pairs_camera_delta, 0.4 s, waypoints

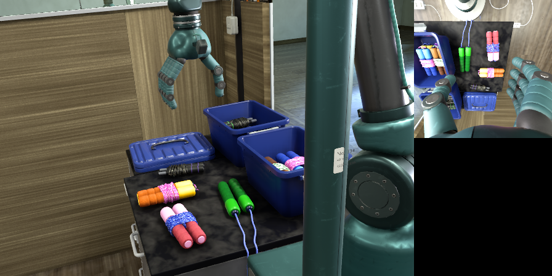R -31 -101 908, 8 93 36, -94 19 -28, 102, tips 0 -62 145, 35 58 147, 12 58 147, -12 58 147, -35 58 147. Camera 1307, -7 -93 -37

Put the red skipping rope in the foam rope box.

position x=-22 y=+89 z=+33 rotation rx=-0.2 ry=-2.3 rz=-0.4 grip=-1 thumb thumb_x=+0 thumb_y=+1 thumb_z=-1 index index_x=+0 index_y=-1 index_z=+0 middle middle_x=+0 middle_y=-1 middle_z=+0 ring ring_x=+0 ring_y=-1 ring_z=+0 little little_x=+0 little_y=-1 little_z=+0
